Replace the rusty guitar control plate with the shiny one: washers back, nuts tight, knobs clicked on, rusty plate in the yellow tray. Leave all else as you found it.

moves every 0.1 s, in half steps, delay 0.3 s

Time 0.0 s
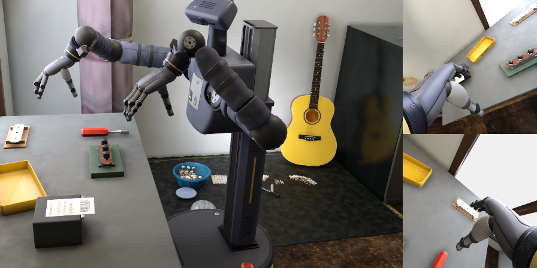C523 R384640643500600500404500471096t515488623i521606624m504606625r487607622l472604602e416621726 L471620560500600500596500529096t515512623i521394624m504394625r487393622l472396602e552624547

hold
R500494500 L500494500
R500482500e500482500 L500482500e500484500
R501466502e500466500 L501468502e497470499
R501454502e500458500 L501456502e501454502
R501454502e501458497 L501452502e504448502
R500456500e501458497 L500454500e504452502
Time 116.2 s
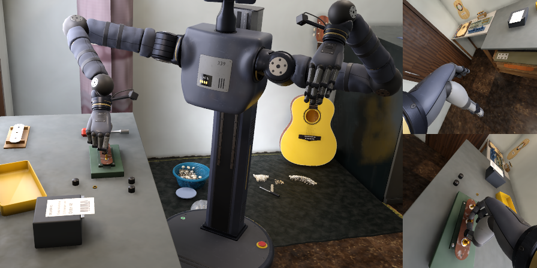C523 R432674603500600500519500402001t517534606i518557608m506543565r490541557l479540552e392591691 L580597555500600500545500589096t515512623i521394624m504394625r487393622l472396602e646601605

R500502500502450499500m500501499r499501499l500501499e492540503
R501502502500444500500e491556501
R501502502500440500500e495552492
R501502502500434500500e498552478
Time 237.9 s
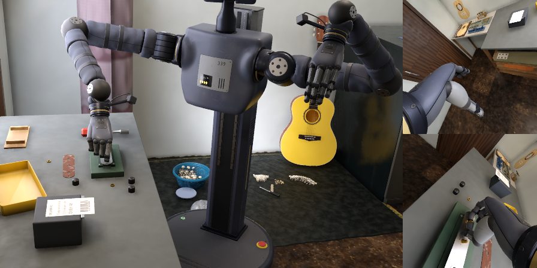C523 R435674592500600501509501400002t517535606i518557608m507545563r490543556l478542551e392598679 L580597556500600500545500589096t515512623i521394624m504394625r487393622l472396602e646600605

R498502501500606500500
R499502503500608500500
R499502503500610500500e543506402 Le501500502
R499502503501610502500
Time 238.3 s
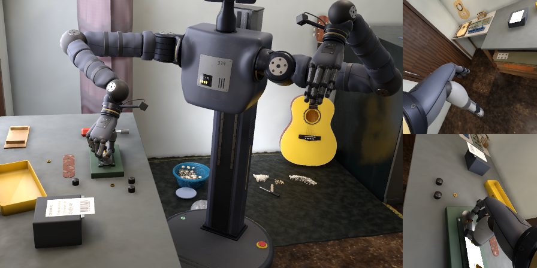C523 R434674592501600500455501411002t518534606i518557608m507545563r490543556l478542551e393604673 L580597556500600500545500589096t515512623i521394624m504394625r487393622l472396602e646601605

R501502502503608501500e551492416 Le500502500
R501502502502608499500e554458424
R501502502502608499500e558442431
R501502502503602501500e553446445
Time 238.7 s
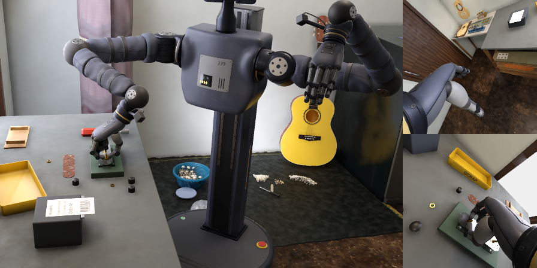C523 R434674592500600499401500483002t518534606i518557608m507545563r490543556l478542551e404606649 L580597555500600500545500589096t515512623i521394624m504394625r487393622l472396602e646600605

R501500502502564499500e533466470
R500500500500522500500
hold
hold
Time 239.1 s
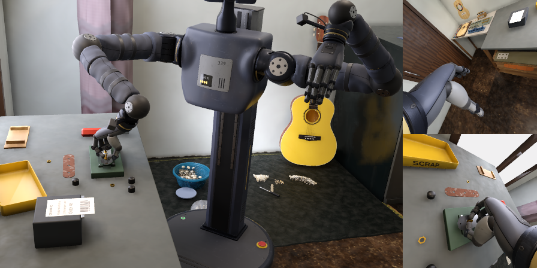C523 R435674593499600500417500556002t517534606i518557608m507545563r490543556l478542551e414596638 L580597555500600500545500589096t515512623i521394624m504394625r487393622l472396602e646601605

R500502500500494500500t500505497i501495497
R500502500500482500500t500502499i500498499
R497502499499446498500t500499500i500501500
R497502499499410498500t500497500i500502500
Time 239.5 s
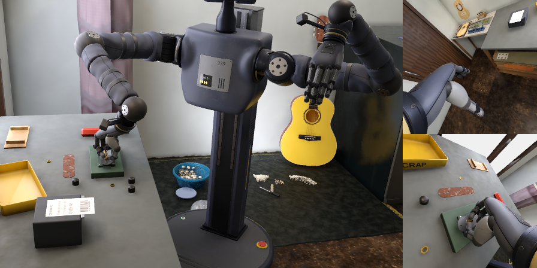C523 R435674593499600500419500559002t517534606i518557608m507545563r490543556l478542551e414595637 L580597556500600500545500589096t515512623i521394624m504394625r487393622l472396602e646600605

R498502501500394500500t500496500i500504500e472470541
R497500499500392500500
R499498498500392500500t500499500m500500501r500500501e461478562
R500498500500392500500t500501500i499502500m500499505r500497503l500499501e450496581
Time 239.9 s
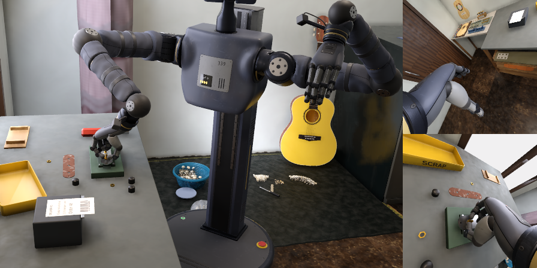C523 R434674592500600499403500524003t518533606i518558608m507545563r490543556l478542551e411593641 L580597555500600500545500589096t515512623i521394624m504394625r487393622l472396602e646601605

R500500500500392500500m500498507r500498506l501498505e441520598
R499500498499394498500m500498508r500499504l500498504e446532605
R499498498499398498500m499500506r500500503l501499506
R500500500499402498500m499501504r500501504l500499504
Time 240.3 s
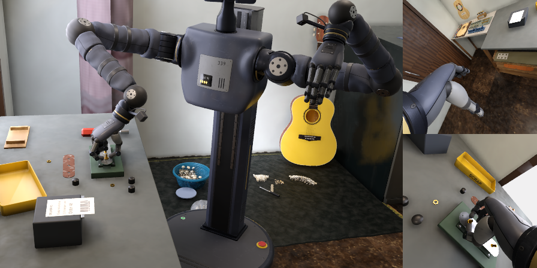C523 R434674592500600501417501444008t518530606i518561608m507545564r490542557l478542551e402589655 L580597555500600500545500589096t515512623i521394624m504394625r487393622l472396602e646601605

R501500497499418498500m500500502l501499504e492484543
R498498497497440499500m500500502l500500502
R499498498499450498500r500500502
R500500500502452499500l500500501
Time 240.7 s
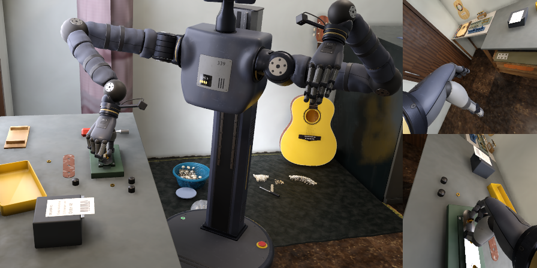C523 R435675592500600501482501402007t518531606i518562608m506543573r490540562l479539557e394592674 L580597556500600500545500589096t515512623i521394624m504394625r487393622l472396602e646601605

R497500499500454500500r500499501
R496500498498456501500e501500497
R499500498498458501500e488538510
R500502500500458500500
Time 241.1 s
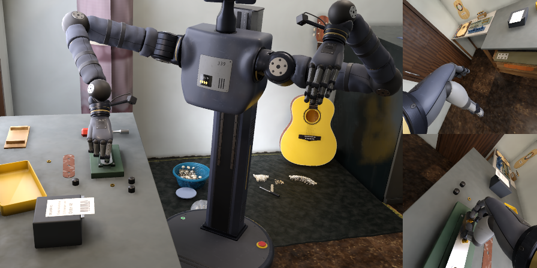C523 R435674592500600501529501404006t518532606i518563608m506543574r490541565l478539559e395585675 L580597556500600500545500589096t515512623i521394624m504394625r487393622l472396602e646600605

R500500500500458500500
R501500502500456500500
R501500502500440500500
R500500500500424500500e505538466
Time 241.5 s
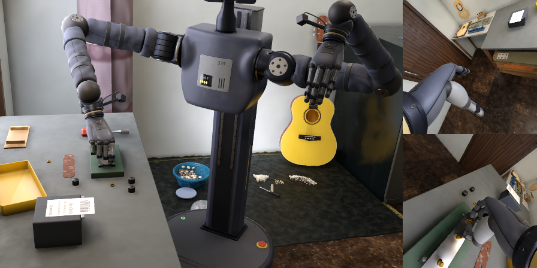C523 R434675592500600500554500416006t518532606i518563608m506543574r490540566l478539560e393591677 L580597556500600500545500589096t515512623i521394624m504394625r487393622l472396602e646601605

R502500499500410500500
R504500500500400500500
R504500502500394500500e532516416
R501500502500392500500
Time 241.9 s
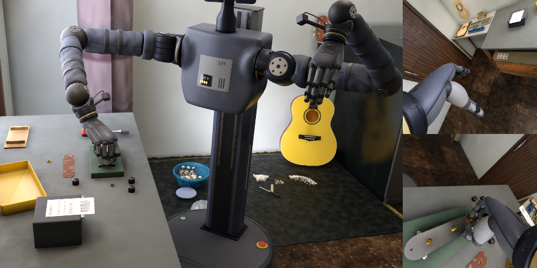C523 R434674592499600500586501448006t518532606i518563608m506543574r490540566l478539560e393600673 L580597556500600500545500589096t515512623i521394624m504394625r487393622l472396602e646601605

R501500502501390502500e548506411
R499502503501390502500
R499502503501392502500e551496428
R499502503499392503500
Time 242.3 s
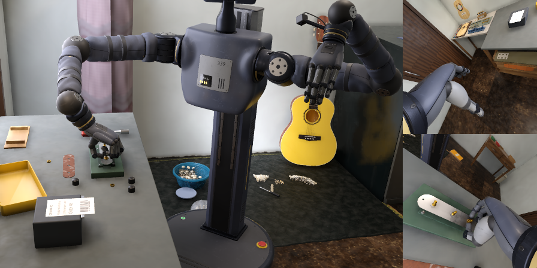C523 R435674592500600499597500524006t518532606i518563608m506543574r490540566l478539560e399605656 L580597555500600500545500589096t515512623i521394624m504394625r487393622l472396602e646600605

R497498502499392503500e541482453
R497498502499390503500
R497498499499416503500
R498500501501460502500
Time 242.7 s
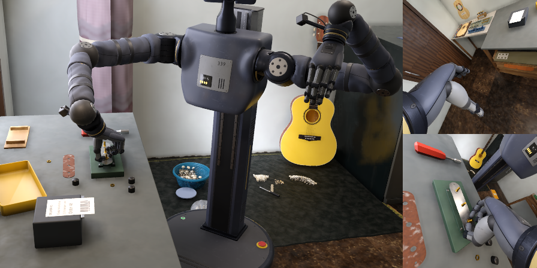C523 R436675592501600499538500593006t518532606i518563608m506543574r490540566l479539560e412604639 L580597555500600500545500589096t515512623i521394624m504394625r487393622l472396602e646600605

hold
R498500501499500503500
hold
R500500500
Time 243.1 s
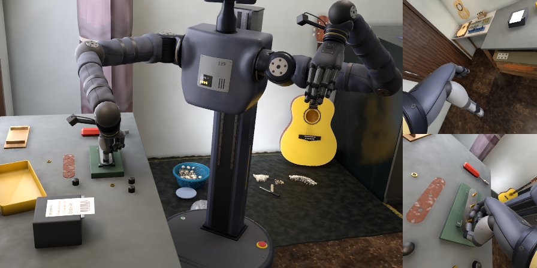C523 R435674593501600500490500599006t518532606i518563608m506543574r490540566l479539560e414603636 L580597555500600500545500589096t515512623i521394624m504394625r487393622l472396602e646600605

R500500500500502500500t500505500i501495500
R500500500500506500500
R500500500500510500500i501495499
R500500500500512500500t500498500i500494500
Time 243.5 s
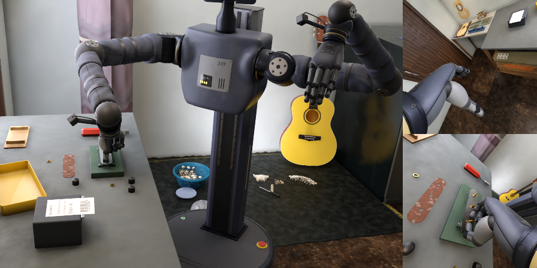C523 R435674593500600500490500600006t518532606i518563608m506543574r490540566l479539560e414603636 L580597556500600500545500589096t515512623i521394624m504394625r487393622l472396602e646600605

R498502501500516500500i500495500
R498502501500522500500t500499499i500499499e496500505
R500502500500536500500t500503498i500498497m500500499r500500499l500500499
R501500497500554500500t501506497i501496496m500500497r500500497l501500497
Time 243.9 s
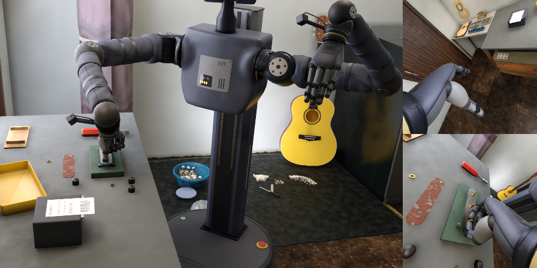C523 R435674593500600500498500600001t518534607i518557609m506543574r490540566l478539560e414604637 L580597555500600500545500589096t515512623i521394624m504394625r487393622l472396602e646600605

R501500497499574498500e477508527
R499500498499592498500t500505498i501493497m500500497r500500497l501501497
R499500498500604500500m500500497r500500497l501501497e458506553 Le501500502
R499500498500608500500m500500497
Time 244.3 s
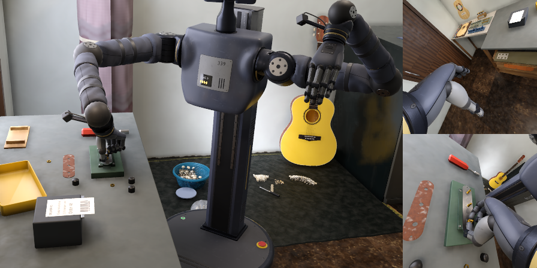C523 R435674593500600500532500595001t518534606i518557608m506543573r490540564l479539558e411605640 L580597555500600500545500589096t515512623i521394624m504394625r487393622l472396602e646601605

R499500498500608500500t500505498m500500497r500500497l500500498e450500579
R499500498500608500500m500500497r500500497l500500498
R496502498498608501500e458486588
R496502498498608501500m500500497r500501498l500501498
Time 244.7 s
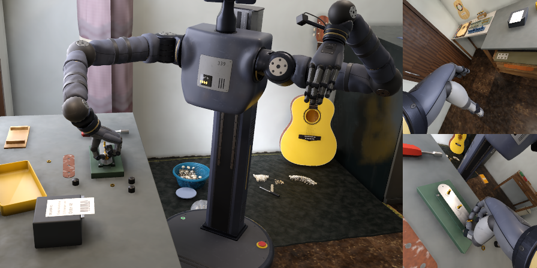C523 R435674592500600500585500553001t518534606i518557608m506543569r490540561l479540555e404606649 L580597556500600500545500589096t515512623i521394624m504394625r487393622l472396602e646601605

R497500499497602499500e475472577
R496502500497590499500
R496502500500582500500m500501498r499501499l500501499
R496502500500568500500
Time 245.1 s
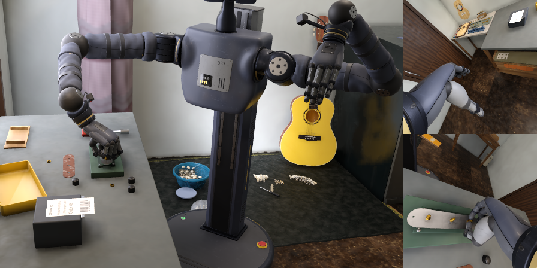C523 R435674592499600501596501473001t518534606i518557608m506543566r491540558l479540553e395603668 L580597556500600500545500589096t515512623i521394624m504394625r487393622l472396602e646601605

R497500499498554501500e506448506
R498500501500548500500m500501499r500501499
R498502501500546500500e506470499
R499502503500546500500e496508509
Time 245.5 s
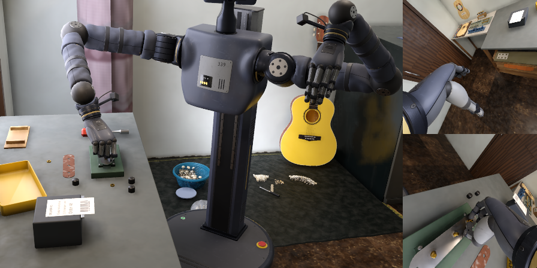C523 R435674592500600501562501422002t518534606i518557608m506544564r490542557l478541552e393595677 L580597556500600500545500589096t515512623i521394624m504394625r487393622l472396602e646600606

R499502503502552499500e490538514
R499502503502560499500e487558513
R498502504500564500500e490562506
R498502504500574500500e499556484
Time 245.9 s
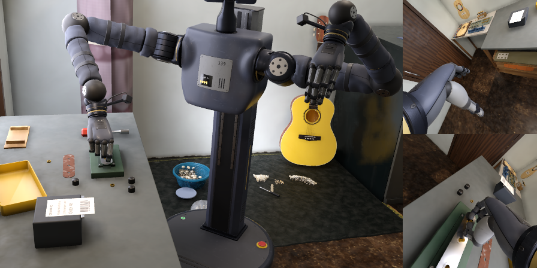C523 R435674592500600500526500403002t517534606i518557608m506545563r490542556l478542551e393592678 L580597555500600500545500589096t515512623i521394624m504394625r487393622l472396602e646600605

R498502504501590502500
R498502504501602502500
R499502503500608500500
R499502503500610500500e540506402
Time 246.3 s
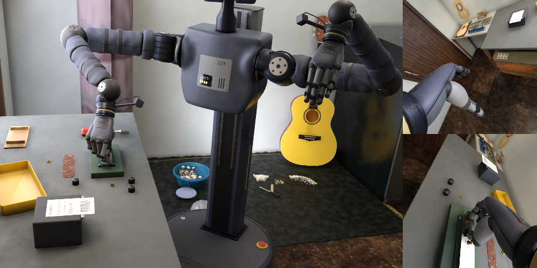C523 R434674592501600500473501404002t518534606i518557608m506545563r490542556l478542551e393603675 L580597556500600500545500589096t515512623i521394624m504394625r487393622l472396602e646601605

R499502503501610502500
R501502502503608501500e547514414
R501502502502608499500e549490424 Le501500502
R502502503502608499500e556456427
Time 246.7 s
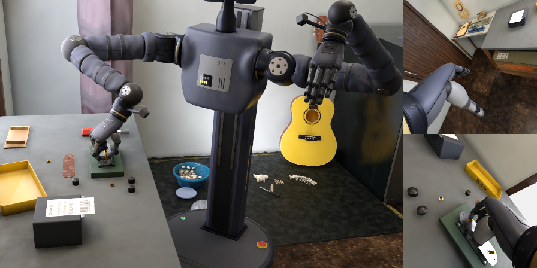C523 R434674592501600499411500454002t518534606i518557608m506545563r490542556l478542551e400606655 L580597556500600500545500589096t515512623i521394624m504394625r487393622l472396602e646601605

R501502502503610501500e557446436
R503500501502586499500e543460456
R500500500500540500500
R500500500
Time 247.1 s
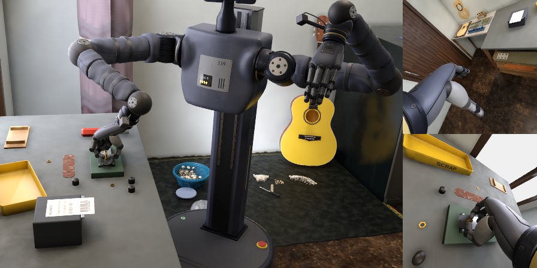C523 R434674593500600500406500534002t518534606i518557608m506545563r490542556l478542551e412599640 L580597556500600500545500589096t515512623i521394624m504394625r487393622l472396602e646600605

hold
hold
R500502500500494500500t500503499i501497498
R500502500500482500500t500499500i500499500
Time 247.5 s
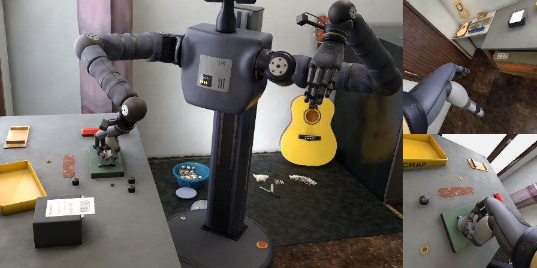C523 R435674593500600500419500559002t517534606i518557608m506545563r490542556l478542551e414597638 L580597556500600500545500589096t515512623i521394624m504394625r487393622l472396602e646600605

R497502499499446498500t500498500i500502500e491482513
R497502499499410498500t500497500i500503500
R500500500500394500500t500496501i499504500
R500500500500392500500t500499500i499505500m500499502r500499502l500499501e465472553
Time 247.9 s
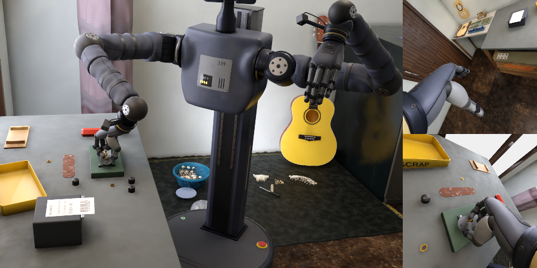C523 R434674593500600500413500549003t518534606i518557608m506545563r490542556l478542551e413595639 L580597556500600500545500589096t515512623i521394624m504394625r487393622l472396602e646600605

R497498499500394500500i499503500m500499506r500499504
R499498498500394500500m500498507l500498505
R502500499500392500500t500501500m500499507r500499506l500499504e449510591
R500500500499392498500m500500506r500499505e445532608
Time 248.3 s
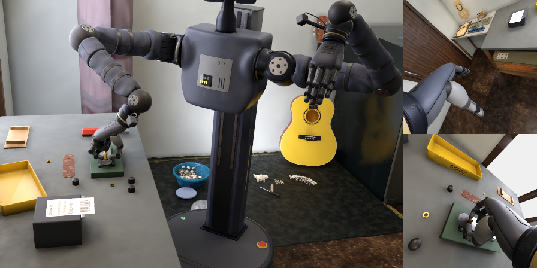C523 R434675592500600500404500471008t518530607i518562608m506544564r490542557l478541552e405590651 L580597556500600500545500589096t515512623i521394624m504394625r487393622l472396602e646601605

R497500499499398498500i500500499r500499505l501500502
R497500499499402498500r500500502
R499500498499418498500m500500501r500500502l501500502
R500498496497438499500m500500501l500500502e500478519
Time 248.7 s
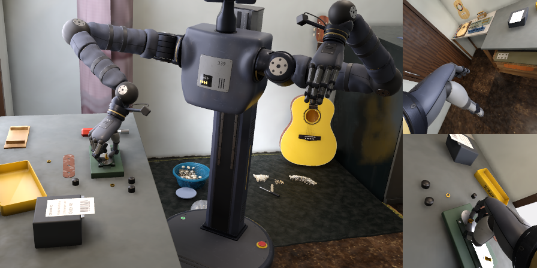C523 R434675592500600501456501410007t518531606i518563608m506543572r490540564l478540556e395593671 L580597556500600500545500589096t515512623i521394624m504394625r487393622l472396602e646600605

R499500498500448500500
R500500500500452500500
R497500499499454498500l500500501e507478493
R496500498500456500500e497510502
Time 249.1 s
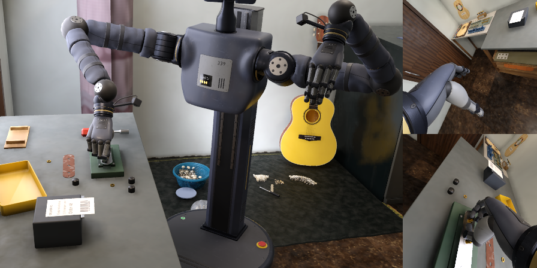C523 R435675592500600500512500401006t518532607i518563608m506543574r490540566l479539558e394588677 L580597556500600500545500589096t515512623i521394624m504394625r487393622l472396602e646600605

R499500498500458500500
R501502502500456500500
R500500500500456500500
R500500500500450500500
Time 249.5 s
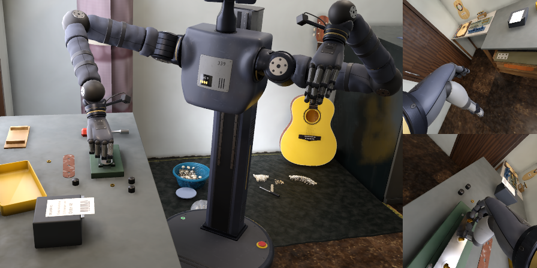C523 R434674592500600500542500409006t518532607i518563608m506543574r490540566l478539559e395587676 L580597556500600500545500589096t515512623i521394624m504394625r487393622l472396602e646600605

R503500501500434500500
R503500501500420500500
R503500501500406500500e517528440
R501500502500396500500
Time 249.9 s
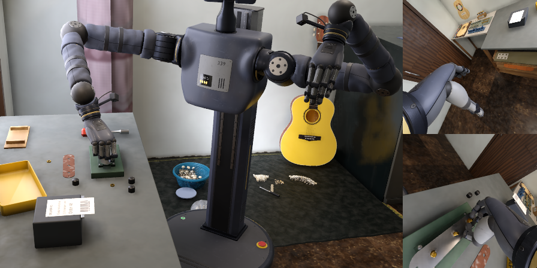C523 R434675592500600500570501429006t518532607i518563608m506543574r490540566l478539559e393597676 L580597556500600500545500589096t515512623i521394624m504394625r487393622l472396602e646600605

R503500501500392500500e534518415
R501500502500392500500e542510412
R500500500501392502500e551498411
R499502503501392502500
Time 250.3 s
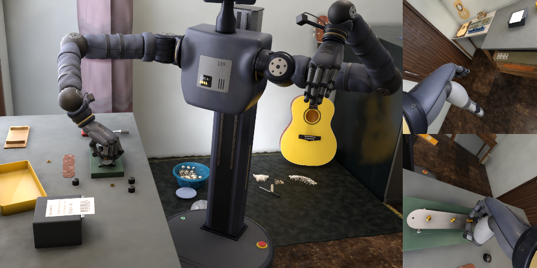C523 R435675592500600500600500500006t518532607i518563608m506543574r490540566l478539559e398606660 L580597555500600500545500589096t515512623i521394624m504394625r487393622l472396602e646600605

R498500501499392503500e548496434
R498500501499390503500
R497500502499390503500e539482457
R497500502499394503500
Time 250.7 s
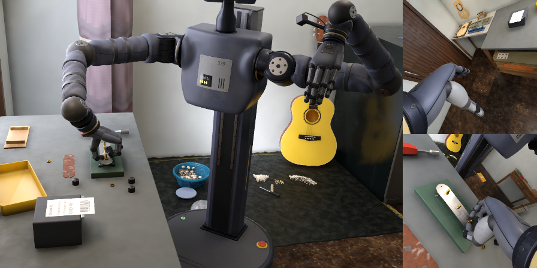C523 R435675592501600500575499566006t518532607i518563608m506543574r490540566l478539559e406606646 L580597555500600500545500589096t515512623i521394624m504394625r487393622l472396602e646600605

R497498499499428503500
hold
R498502501501496502500
hold
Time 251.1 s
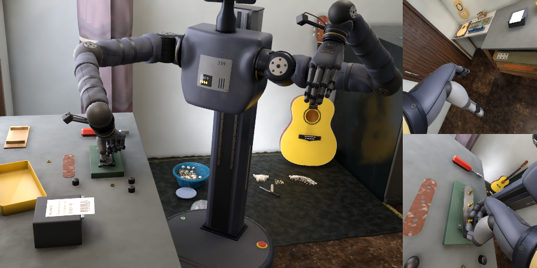C523 R435674593501600500495500600006t518532607i518563608m506543574r490540566l478539559e414603637 L580597555500600500545500589096t515512623i521394624m504394625r487393622l472396602e646600605

R500500500t500502500i500498500
R500498500498504501500t500505500i501495500
R500500500498506501500
R500500500500510500500i501495500
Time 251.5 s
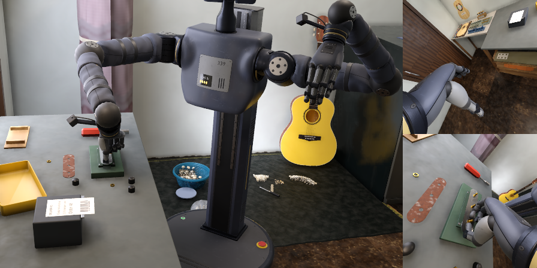C523 R435675593500600500490500599006t518532607i518563608m506543574r490540566l478539559e414603636 L580597555500600500545500589096t515512623i521394624m504394625r487393622l472396602e646600605

R500500500500514500500t500498499i500495500
R499500503500518500500i499500500
R500502500500524500500t500501498i500498498m500500499r500500499e496502505
R501502497500540500500t501505498i501496497m500500497r500500497l501500498
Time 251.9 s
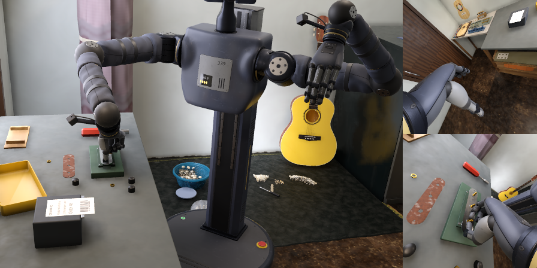C523 R435674592500600500496500600001t518535607i519558608m506543574r490540566l478539559e414604637 L580597555500600500545500589096t515512623i521394624m504394625r487393622l472396602e646600605

R499500498500558500500t501507497i501494497
R500500500499580498500m500500497r500500497l501500497e475506528
R499500498500596500500m500500497r500500497
R499500498500602500500m500500497r500500497l500500498
